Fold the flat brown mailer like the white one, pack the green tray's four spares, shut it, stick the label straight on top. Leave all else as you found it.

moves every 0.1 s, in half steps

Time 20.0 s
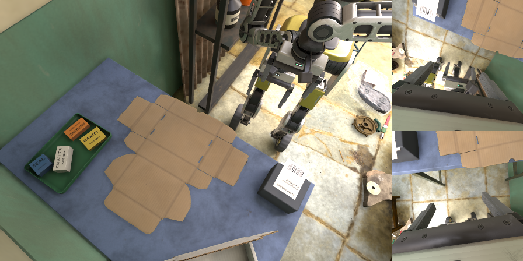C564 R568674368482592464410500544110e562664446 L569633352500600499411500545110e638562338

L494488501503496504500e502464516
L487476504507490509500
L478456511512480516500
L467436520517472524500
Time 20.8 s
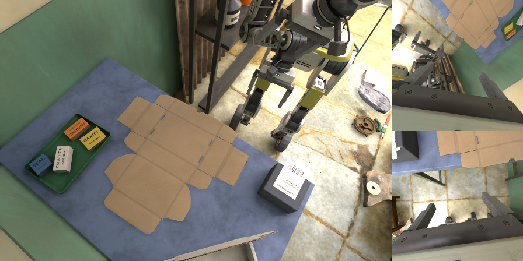C564 R568674368482592464410500544110e562664446 L555601363461589524408461497110e647553339

L455366555552458533500e528484500
L461364556557460529500e524486499
L467362554561462526500e522488501
L471362551566464522500e520488503
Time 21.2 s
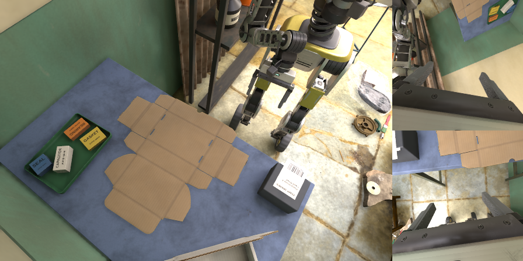C564 R568674368482591464410500544110e562664446 L547572375435563542425454452110e652549339

L476362545570466521500e518490502
L479362538574470519500e516490502
L484364528579472516500
L490368519581474512500
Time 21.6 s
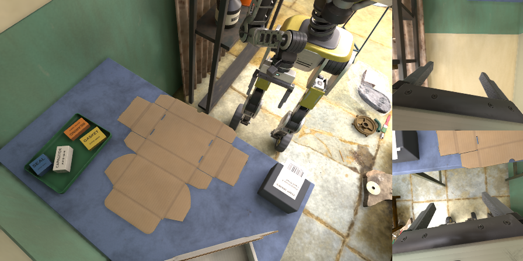C564 R568674368482591464410500544110e562664446 L543542383418527551444484419110e655546340

L493376507583478511500
L495382495586480509500
L494392481588480505500
L496402469590482503500
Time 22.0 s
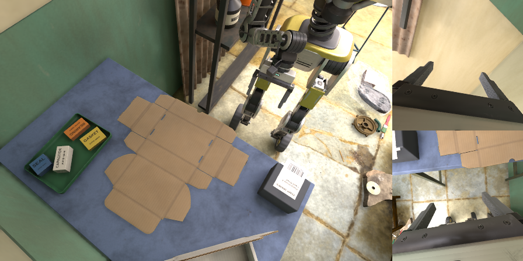C564 R568674368482591464410500544110e562664446 L542520382411496545456530415110e658544341

L496418455592484504500
L493434441595486502500
L493452429595488500500
L492470420595486500500
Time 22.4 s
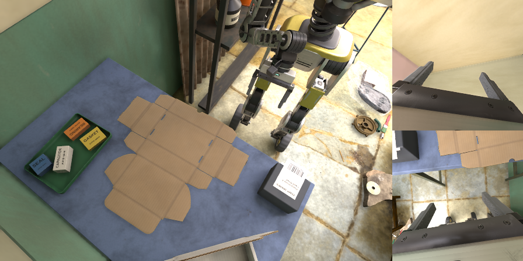C564 R568674368482591464410500544110e562664446 L540505370407471523463579451110e658543342

L489492412597486498500
L488514406599484496500
L486538401599482496500
L486562401599482494500
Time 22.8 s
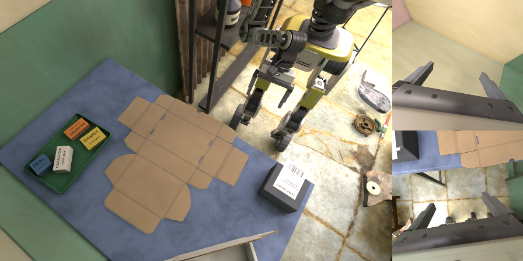C564 R568674368482591464410500544110e562664446 L537509347406471483467592521110e657545341

L488588406600480492500
L491608410600476490500
L494632421598472488500
L498652433597470486500e476538485
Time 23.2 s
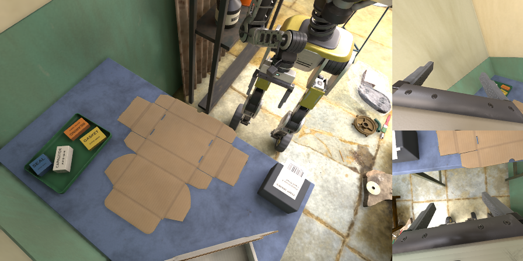C564 R568674368482591464410500544110e562664446 L536530331410497457465563569110e653552337

L508672453595466482500e477536487
L518682468592462477500e475540487
L528692489590460473500e473544487
L539698511587458467500e473548489
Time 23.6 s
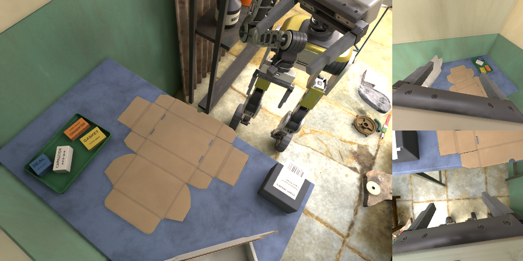C564 R568674368482591464410500544110e562664446 L540574324430551450446508584110e648561334

L552698535584458460500e473550491
L565692557578456455500e475554491
L579680578573456449500e470556494
L585662591568460444500e474556497
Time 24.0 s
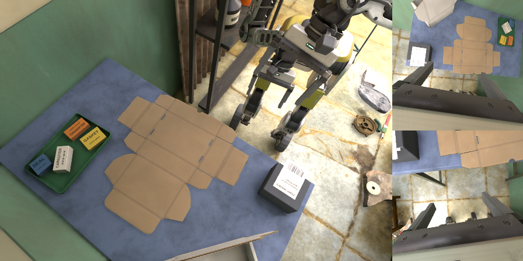C564 R568674368482591464410500544110e562664446 L555614337469592475421489560110e642572332

L580624587555470448500
L567586573540478457500
L546552552526486471500
L527530530514492482500
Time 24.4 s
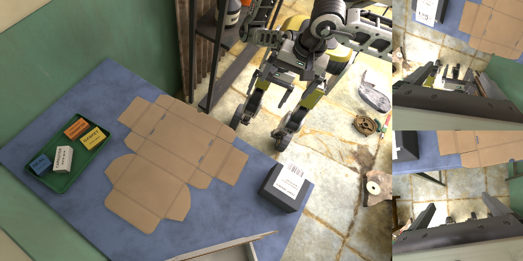C564 R568674368482591464410500544110e562664446 L568631351497600498411499545110e638582332

L513512512
L503502504502500498500
hold
hold
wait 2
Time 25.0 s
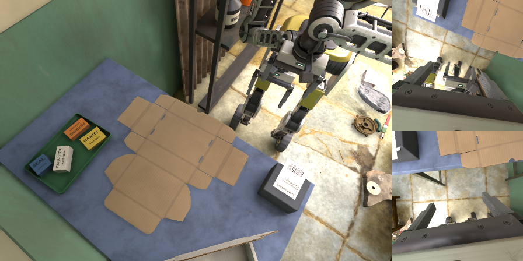C564 R568674368482591464410500544110e562664446 L569632352500600500411500545110e638583332

B495500494
B482500480
L500500502 B466501462
B454502448
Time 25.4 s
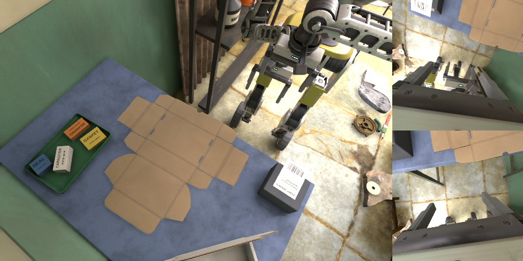C564 R568674378480592465413500549110e566664456 L567633361500600500413500550110e636583338

R501498504498502500500 L501498506 B449503442
B453503446
B463502458
B479500476
